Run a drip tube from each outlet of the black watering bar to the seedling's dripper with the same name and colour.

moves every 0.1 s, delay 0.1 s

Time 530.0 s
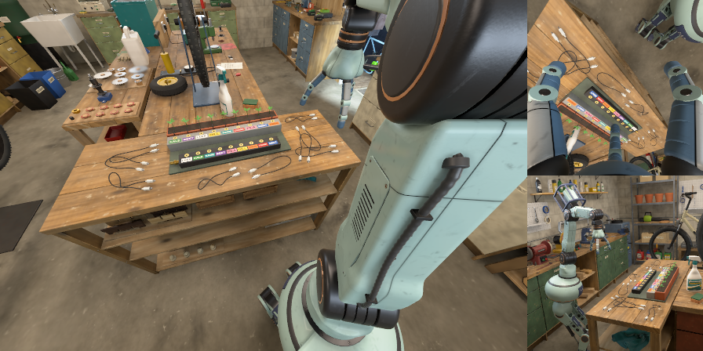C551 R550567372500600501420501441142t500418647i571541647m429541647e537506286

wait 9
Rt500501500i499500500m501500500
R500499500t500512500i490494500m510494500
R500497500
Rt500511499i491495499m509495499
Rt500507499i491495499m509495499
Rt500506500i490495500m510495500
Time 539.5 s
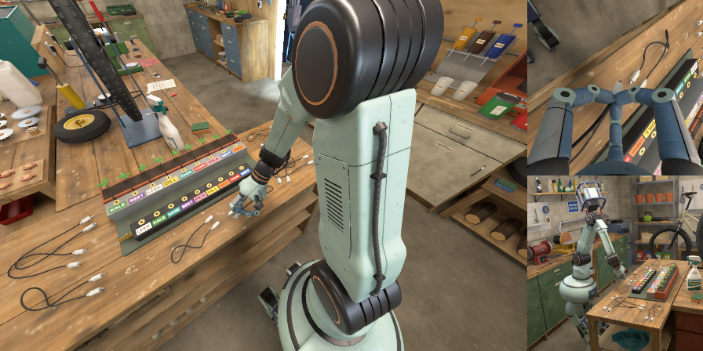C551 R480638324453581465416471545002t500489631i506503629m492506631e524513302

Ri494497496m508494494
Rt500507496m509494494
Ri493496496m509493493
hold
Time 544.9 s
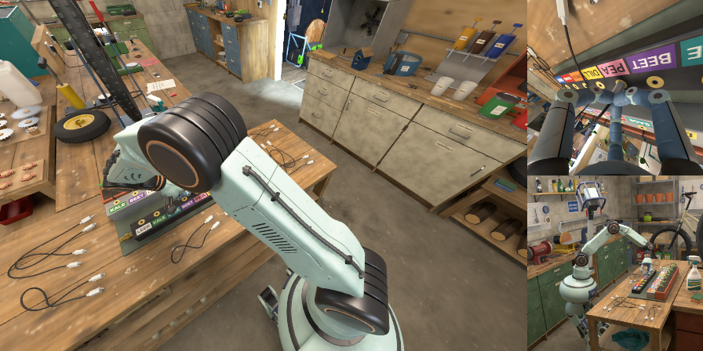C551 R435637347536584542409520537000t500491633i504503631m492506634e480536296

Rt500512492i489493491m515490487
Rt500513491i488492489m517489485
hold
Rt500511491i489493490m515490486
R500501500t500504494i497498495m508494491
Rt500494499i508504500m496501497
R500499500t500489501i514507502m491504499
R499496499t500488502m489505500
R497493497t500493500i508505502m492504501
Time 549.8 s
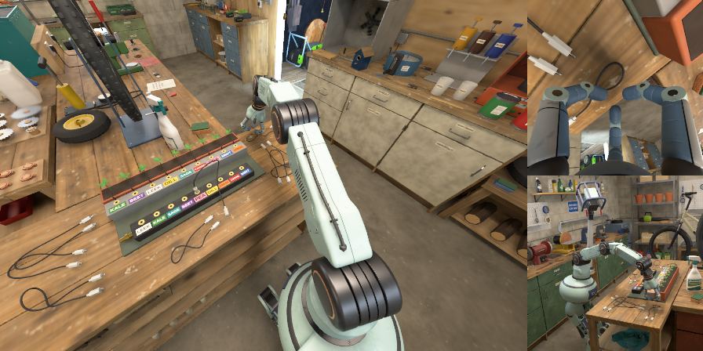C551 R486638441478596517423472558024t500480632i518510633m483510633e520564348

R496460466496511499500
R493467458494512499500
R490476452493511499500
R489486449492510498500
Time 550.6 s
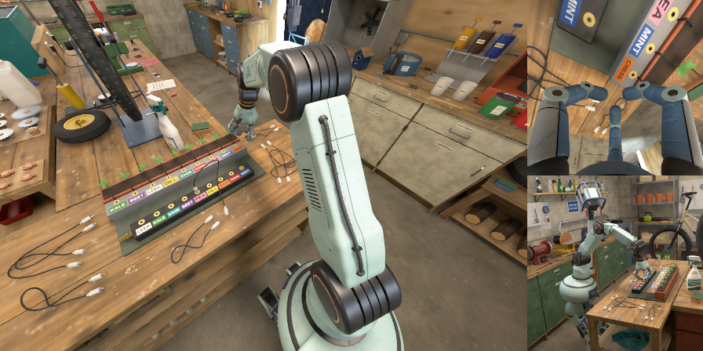C551 R479619402485599506443486581025t500480632i518510633m482510633e517529323

R486501446493505497500
R486501446494505497500
R486500446494504496500
R486500446494503496500
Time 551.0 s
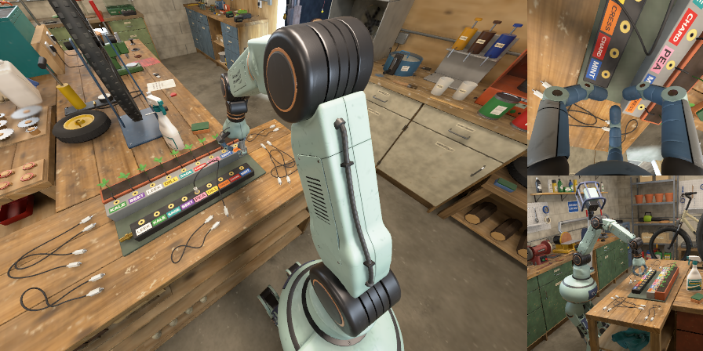C551 R472620376491600498450497586025t500480632i518510633m482510633e516519309

R486500446495503497500
R486501446496503497500
R487504448496502496500
R487511452495502495500
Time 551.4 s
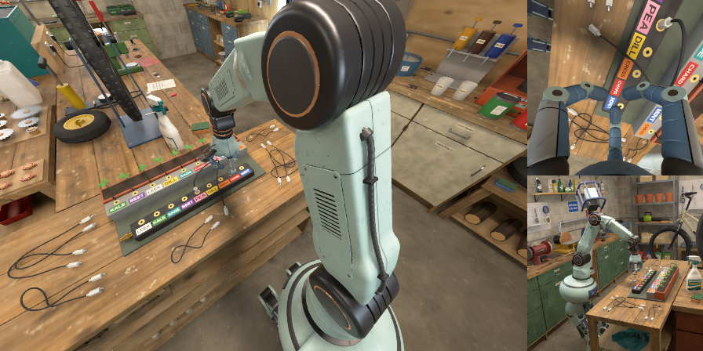C551 R467620355495600493453504588025t500480632i518510633m482510633e516515300

R488521458495503494500
R491530468494504493500
R494535480494503492500
R496533490495502494500
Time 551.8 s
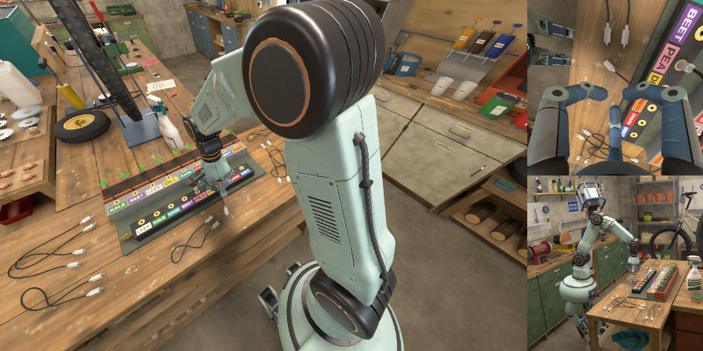C551 R463632337506599485459516590025t500480632i518510633m482510633e509517299

R498523496497501497500
R500513499
hold
hold
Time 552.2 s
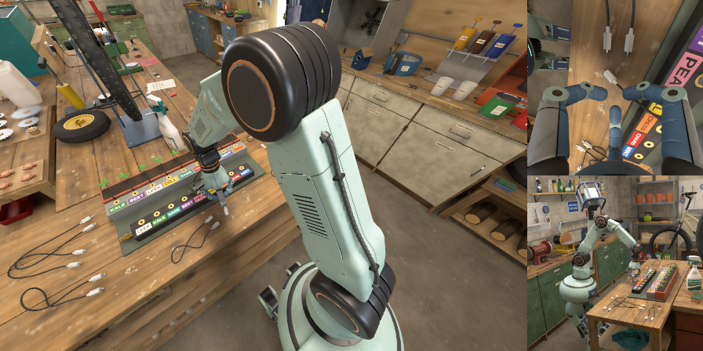C551 R463639336508598482460520590025t500480632i518510633m482510633e505520303

hold
hold
R501504497
R502508494500501500500
R504514490500503500500
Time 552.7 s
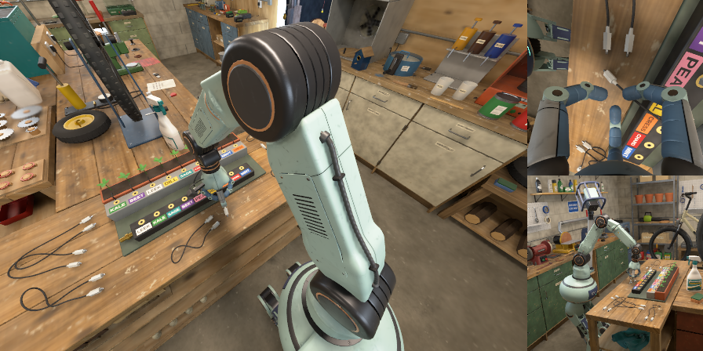C551 R463640335508598482460520590025t500480632i518510633m482510633e505520302

R504519489500504500500
R502521493500504500500
R500520499
R500515501
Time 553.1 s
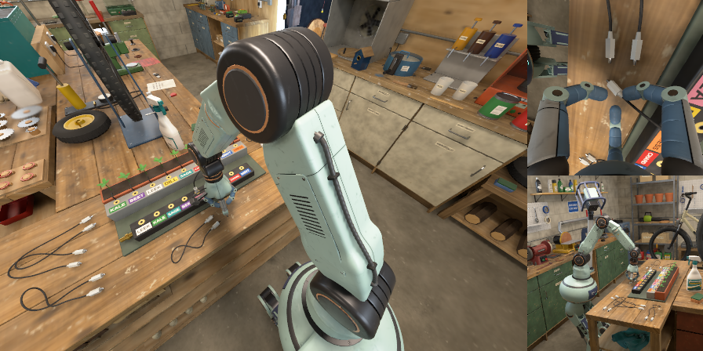C551 R464648332507598482465520592025t500480632i518510633m482510633e503523305

R500509502
R500504501
hold
R500500500t500505500i495498500m504497500
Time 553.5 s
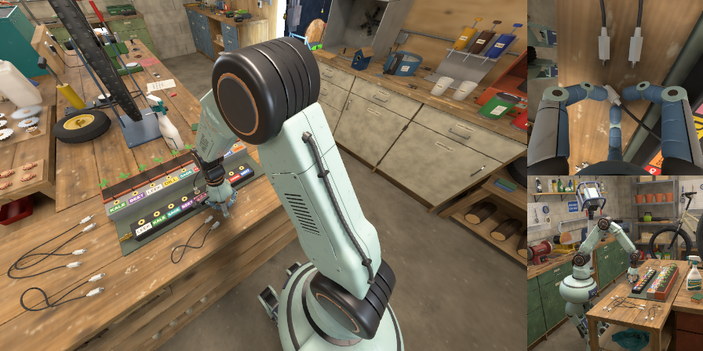C551 R464652332507598482465520592025t500480632i518510633m482510633e501524306

hold
R500501500t500505500i495497500m504497500
Rt500498500i495497500m504498500
Ri496497500m504498500
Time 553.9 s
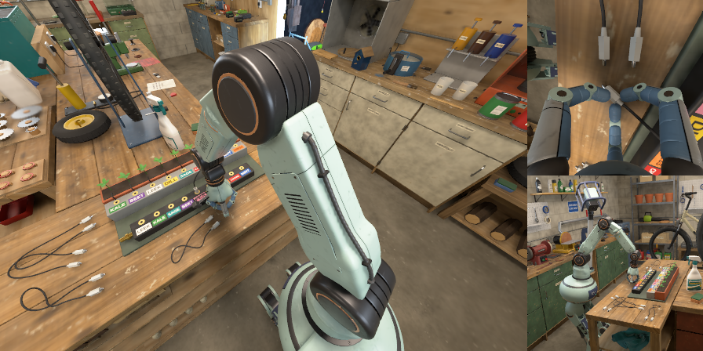C551 R464652332507598482465520592015t500484632i513508633m486508633e501524306

Rt500499501i499500500m501500500
Rt500504498i496498496m504498496
hold
Rt500504499i496497497m504497497
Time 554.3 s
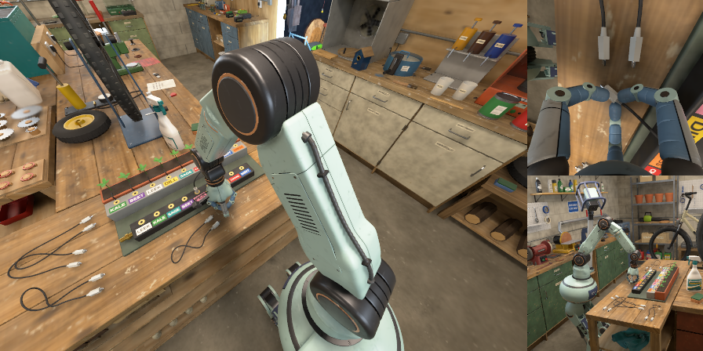C551 R464652332507598482465520592013t500483632i511506633m488507633e501524306

hold
Rt500502500m504498498
Ri496498497
Rt500502499i495497497m505497497
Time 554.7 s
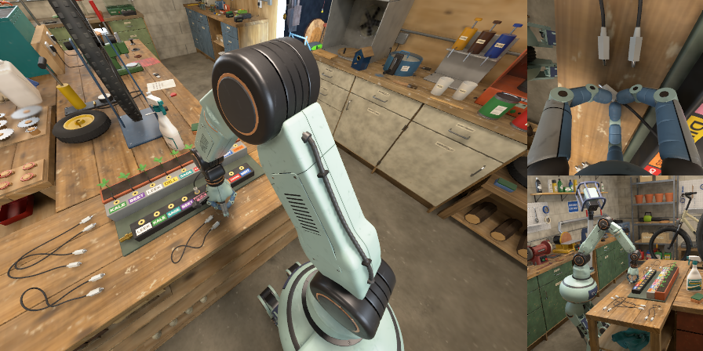C551 R464652333507598482465520592009t500486631i510505631m489506632e501524306

R500499500t500503499i494497496m507496496
R500495500t500503499i493497496
R500487500t500503499i492497495m508497495
R500479499t500504499i493497496m507497496
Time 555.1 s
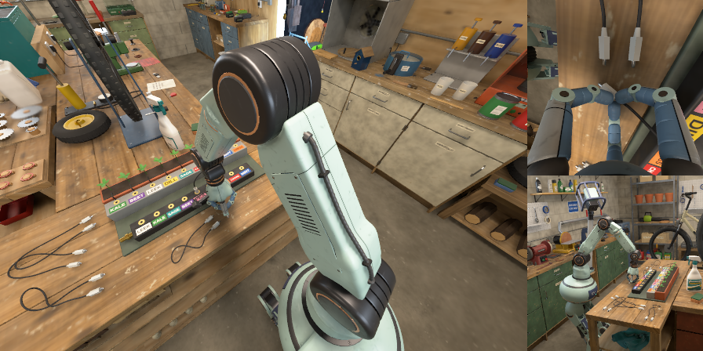C551 R464650332507598482465520592001t500489629i506503629m493503629e503523305

R500474499t500504499i494497497
R500473500t500501503i499500504m501500503
R500477501t500502503m502500503
R500485500t500503502i498500502
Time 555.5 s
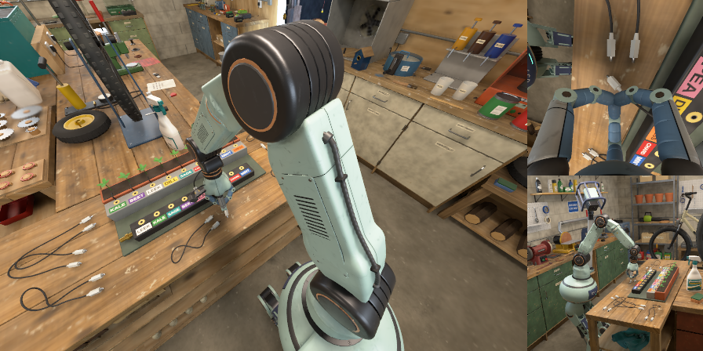C551 R464639332507598482465519592000t500490632i506503631m493503632e507518300

R500493500t500505500m504498500
Rt500503498i496498497m504498497
Ri495497497m505497497
Rt500503497m505497496
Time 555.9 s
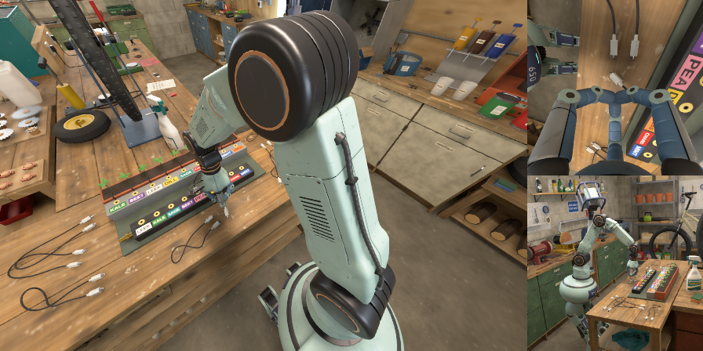C551 R464636332507598482465520592000t500492634i506504633m493504634e508518299

Rt500502498i496498497m503498497
Rt500496499i503502499m498502498
R500501500t500490500i510506499m491506499
R500502500t500488501i512507500m490507500
R500502501t500492500m491505500
R500503501
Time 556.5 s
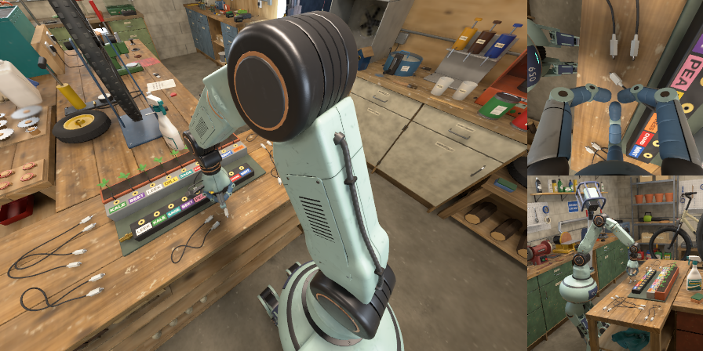C551 R464637332507598482465520592019t500481634i515508632m485509633e508518300

R499503501t500499499m498501500
R499503501
hold
R500501500
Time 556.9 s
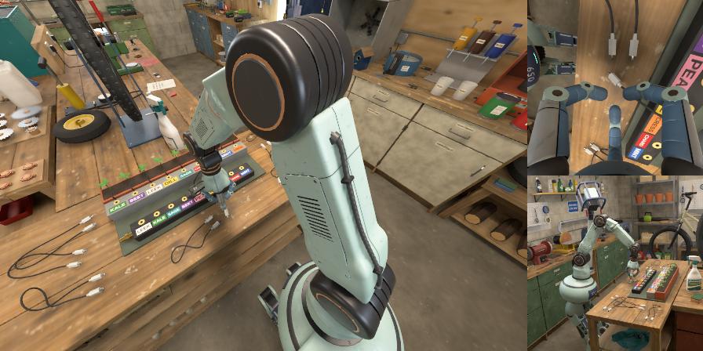C551 R464638333507598482465520592025t500480632i518510633m482510633e507519300

R500501500
hold
hold
hold
R501504498501501500500
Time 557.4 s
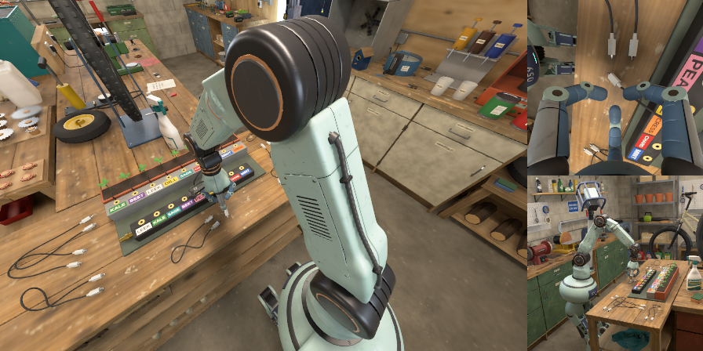C551 R464638333507598482465520592025t500480632i518510633m482510633e507519301

R502510497500502500500
R502516495499503500500
R501521495499503500500
R501522497499503500500
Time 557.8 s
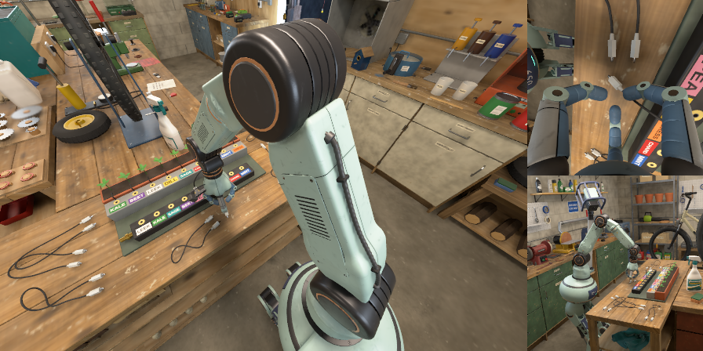C551 R464644331507598481468520593025t500480632i518510633m482510633e505521302

R500520500
R499514502
R499508502
R500504501
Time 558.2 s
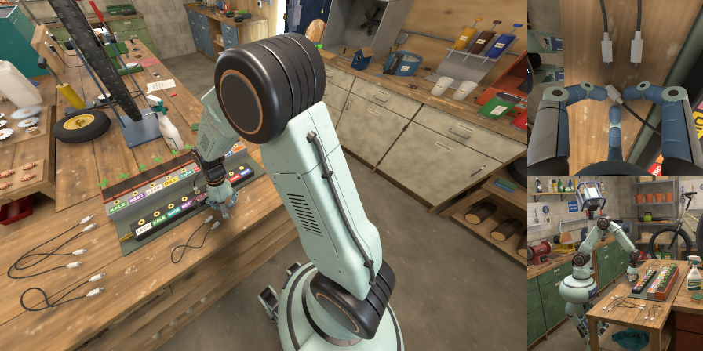C551 R464651331506598480470521593025t500480632i518510633m482510633e502523305

hold
hold
Rt500505500i495497500m504498500
hold
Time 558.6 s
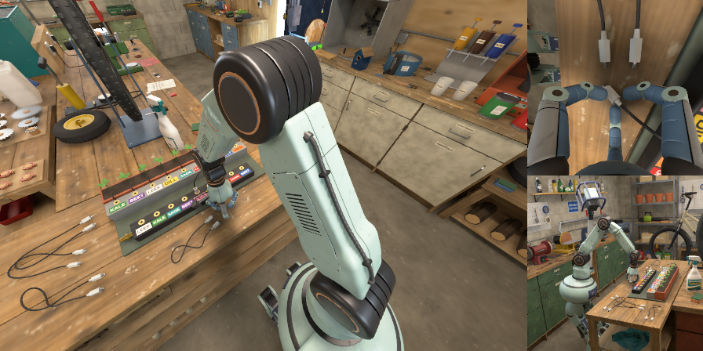C551 R464652331506598480470521593023t500480633i517510633m483510633e502524306

R500501500t500505500m504497500
Rt500504500i495497500m504497500
Rt500499500i495497500m504497500
R500500500i498499500m501500500
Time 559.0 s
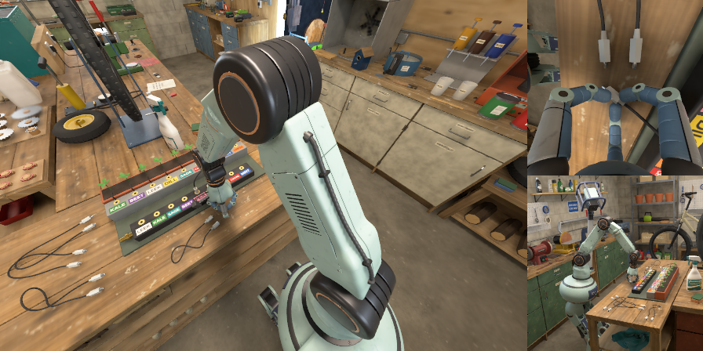C551 R464652331506598480470521593013t500485632i512507634m487507634e502524306

Rt500503498i494497495m506497495
Ri494497495m506497495
Rt500503499i497498497m504498497
Ri497498498
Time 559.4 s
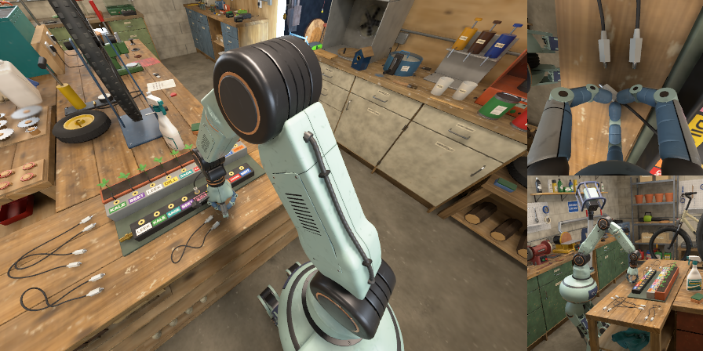C551 R464652331506598480470521593008t500487631i510505631m489506631e502524306

R500501500t500501499i496498497m504498497
Rt500503499i495497497m506497497
Ri494497496m507497496
R500498500t500503500i493497496m507497496
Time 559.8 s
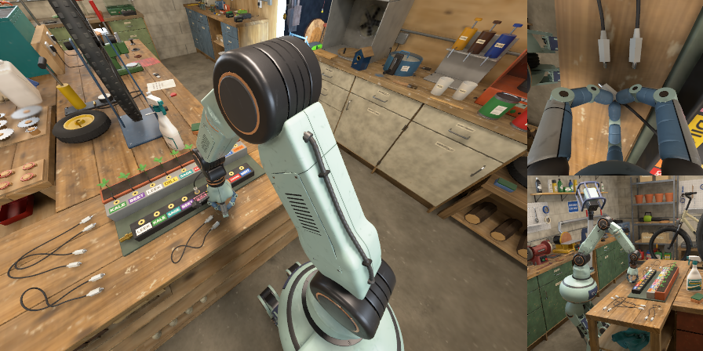C551 R464652331506598480470521593005t500489630i509504631m490505631e502524306

R500494500t500503499i493497495m508497495
R500486500t500503499i494498497m506497497
R500480500t500504498i493498496m507497496
R500474500t500502503i498501503m501500503
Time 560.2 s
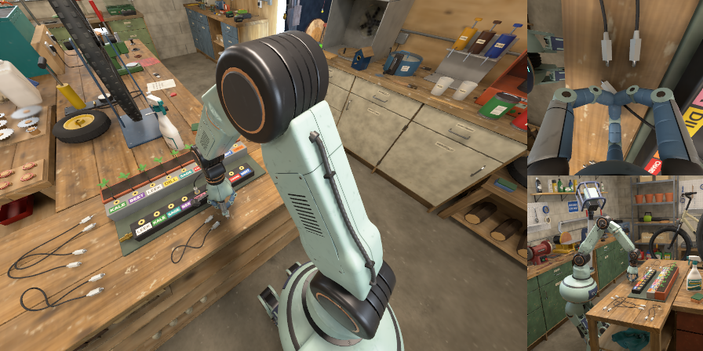C551 R464648331506598480470521593000t500491630i507502630m493504630e503522304

R500473500i498500503m502499503
R500481499t500503502m502499502
Ri499500500
R500499500t500503498i496498497m504498497
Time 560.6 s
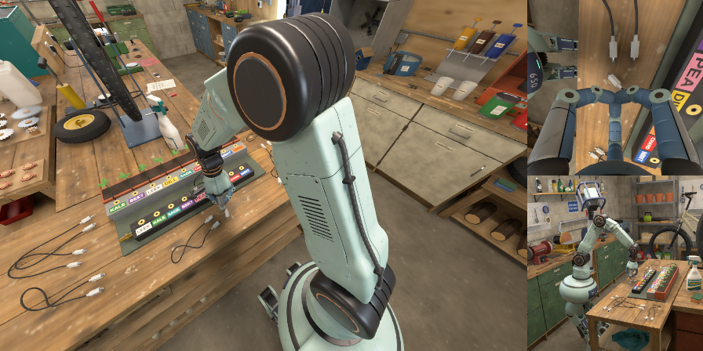C551 R464638331506598481470520593000t500492634i507503634m493504634e508518300

Rt500503498
hold
Rt500497498i501501498m499501498
Rt500491499i508505499m492504499
Rt500488500i511507500m489506500
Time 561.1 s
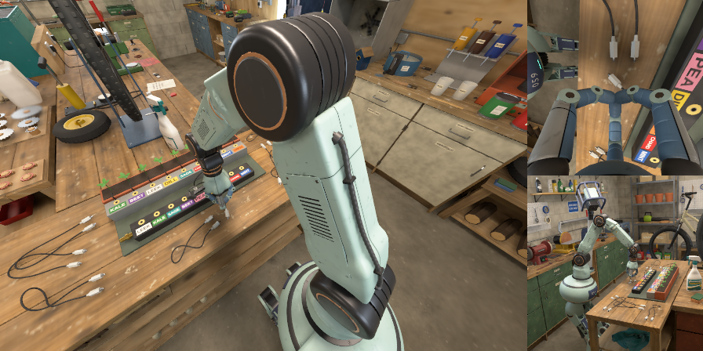C551 R464638331506598480470521593001t500491632i507504632m493504632e508518300

hold
Rt500495500
hold
Ri501500500
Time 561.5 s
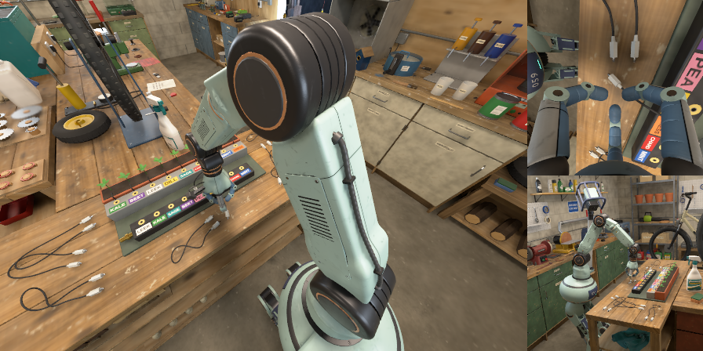C551 R464638331506598480470521593023t500480633i517510633m483510633e508518300

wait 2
R499500501
hold
R500501502
R500501502
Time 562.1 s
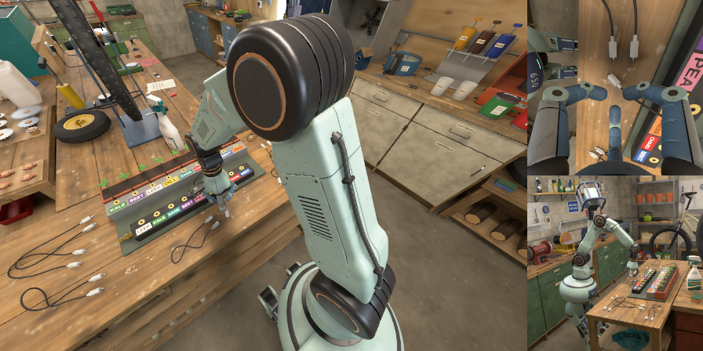C551 R464638332506598480470521593025t500479632i518510633m482510633e508518300

hold
R499500501
hold
hold
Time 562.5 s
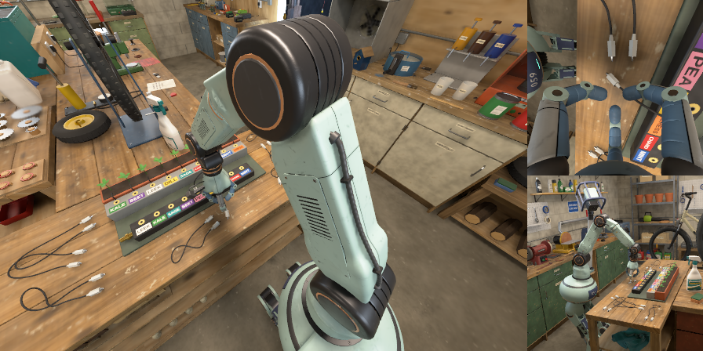C551 R464639332506598480470521593025t500479632i518510633m482510633e507519301

R501504498500499500500
R502510496499497499500
R502517494498495499500
R502522494497493499500
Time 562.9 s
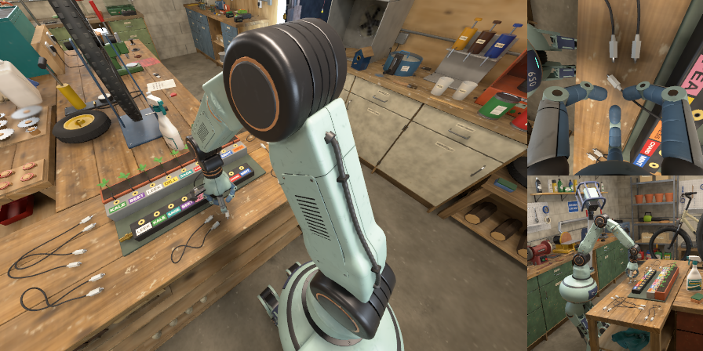C551 R464642331508598480467522592025t500479632i518510633m482510633e506519301

R501523497498494499500
R500520500499496500500
R499514501499498500500
R500510502
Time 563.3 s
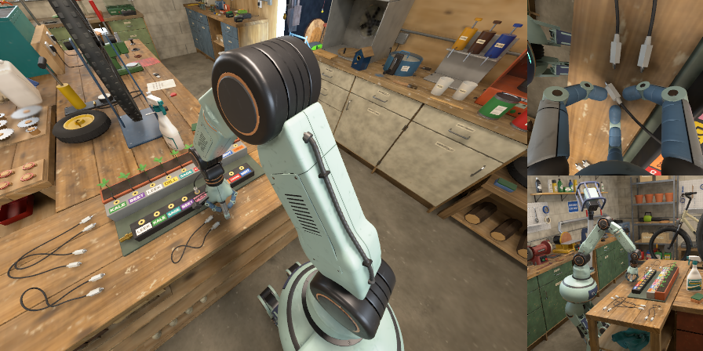C551 R465651330510597477461525589025t500479632i518510633m482510633e502524305

hold
R500501500
hold
R500500500t500505500i495497499m505497499
hold
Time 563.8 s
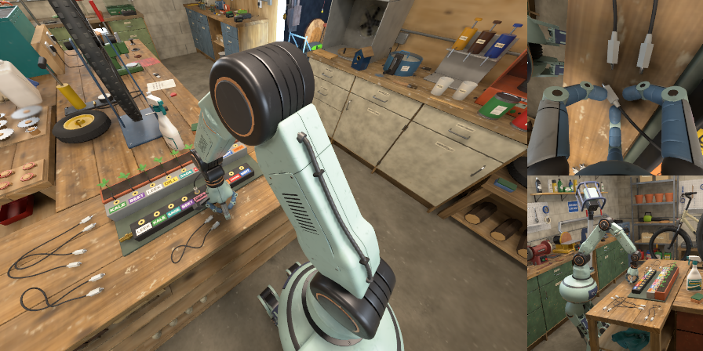C551 R465652330510597477461525588025t500479632i518510633m482510633e500525307

Rt500505500i495498500
Rt500498500i496498500m504498500
Ri496498500m502499500
Ri496497500m499500500
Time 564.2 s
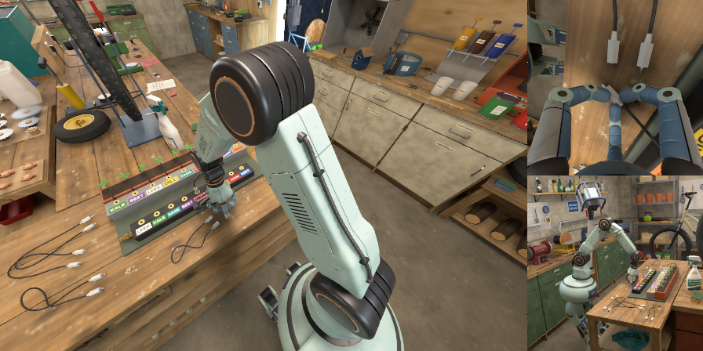C551 R465652330510597477461525588014t500483632i512507633m487507632e500525307

R500501500t500501500i500499500m501500500
Rt500505498i496498497m505497497
hold
Ri496498497m506497497
